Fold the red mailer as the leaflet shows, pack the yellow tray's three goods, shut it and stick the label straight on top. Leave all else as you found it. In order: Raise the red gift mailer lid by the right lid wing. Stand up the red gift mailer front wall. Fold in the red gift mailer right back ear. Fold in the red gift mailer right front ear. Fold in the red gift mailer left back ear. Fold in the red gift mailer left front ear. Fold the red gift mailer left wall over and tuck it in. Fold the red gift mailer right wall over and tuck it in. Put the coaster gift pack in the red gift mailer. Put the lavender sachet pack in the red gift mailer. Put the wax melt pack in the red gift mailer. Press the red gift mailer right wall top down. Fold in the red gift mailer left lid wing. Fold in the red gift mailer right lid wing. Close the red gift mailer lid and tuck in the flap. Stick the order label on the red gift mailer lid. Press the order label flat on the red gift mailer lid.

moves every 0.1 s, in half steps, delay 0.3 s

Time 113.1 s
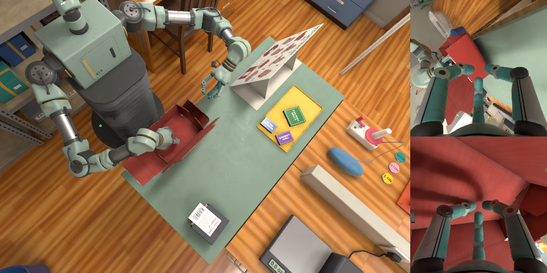C572 R490758325536588530566453559015t500486645i514508647m486508646e406732289 L530737374452569447547572551029t500524645i519489645m481489645e530718465

L463568462486500516500t500497499i496502499m504502499
L454572453486500514500t500501501i502499501m498499501
L454546453m495497502
L456512455500500498500
L461484460510500489500
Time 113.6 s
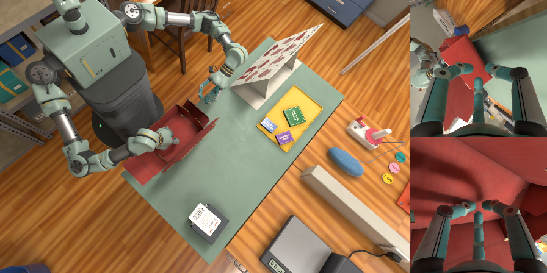C572 R490758325536588530566453559015t500486646i514508647m486508646e406732289 L526746369447563443542578546028t500524646i518489645m482489645e529726464

L463470460516500484500
L461470460519500482500
L460472458521500481500
L460478458521500479500m499500500
L458484456523500479500
